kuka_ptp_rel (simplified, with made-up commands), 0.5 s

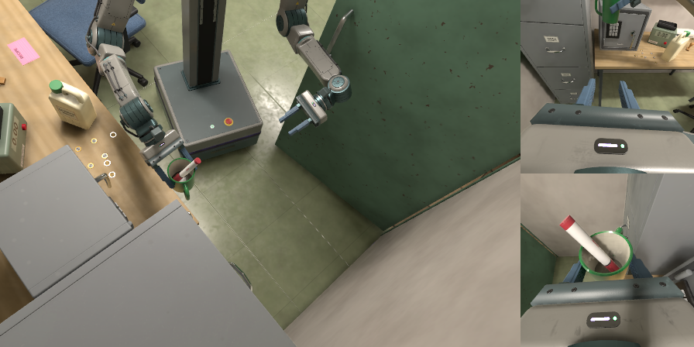R joints 13 28 98 49 -55 -21, 684 -355 994, 78 33 -53, 38 -92 -1, 73. L joints 18 -3 86 62 -85 107, 611 24 950, 18 -91 -38, -98 -19 0, 44. Torso joints 846. Camera 1104 -472 2057, -30 28 -91, 38 91 16

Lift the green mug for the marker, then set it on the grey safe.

R: PTP_REL {A1 3.99, A2 10.22, A3 -6.26, A4 3.86, A5 2.86, A6 5.67}
R: GRIP(63.3)
L: PTP_REL {A1 -0.01, A2 0.03, A3 0.01, A4 0.05, A5 0.00, A6 0.00}
